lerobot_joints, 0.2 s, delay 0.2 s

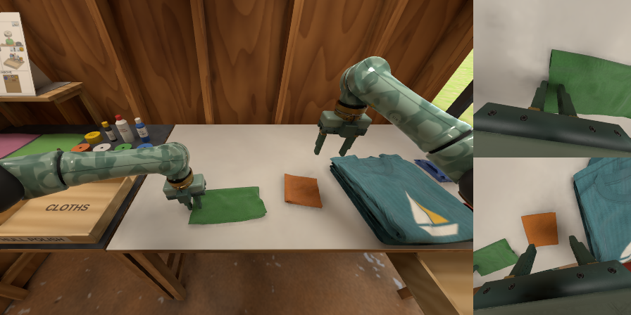R joints 89 38 -60 76 131 -142 -87, 587 -288 996, 0 0 -100, -9 -100 0, 66. L joints 93 36 -99 99 109 -85 -87, 500 140 834, 1 -12 -99, 8 -99 12, 21. Torso joints 268. Base. Head 0 40. Camera 178 2 1313, 77 0 -64, 0 -100 0
{"right_j1.pos": 89.4, "right_j2.pos": 38.4, "right_j3.pos": -60.0, "right_j4.pos": 76.4, "right_j5.pos": 130.7, "right_j6.pos": -141.5, "right_j7.pos": -86.6, "right_grip.pos": 60, "left_j1.pos": 92.9, "left_j2.pos": 36.2, "left_j3.pos": -99.1, "left_j4.pos": 98.9, "left_j5.pos": 108.6, "left_j6.pos": -84.7, "left_j7.pos": -87.1, "left_grip.pos": 19, "t1.pos": 268.2, "forward.pos": 0.0, "left.pos": 0.0, "turn_left.pos": 0.0, "pan.pos": 0.0, "tilt.pos": 40.1}

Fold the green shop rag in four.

{"right_j1.pos": 89.5, "right_j2.pos": 38.2, "right_j3.pos": -59.9, "right_j4.pos": 75.9, "right_j5.pos": 130.6, "right_j6.pos": -141.6, "right_j7.pos": -86.8, "right_grip.pos": 60, "left_j1.pos": 91.2, "left_j2.pos": 36.1, "left_j3.pos": -98.0, "left_j4.pos": 98.4, "left_j5.pos": 107.5, "left_j6.pos": -81.9, "left_j7.pos": -88.7, "left_grip.pos": 6, "t1.pos": 267.7, "forward.pos": 0.1, "left.pos": -0.1, "turn_left.pos": 0.0, "pan.pos": 0.0, "tilt.pos": 40.2}
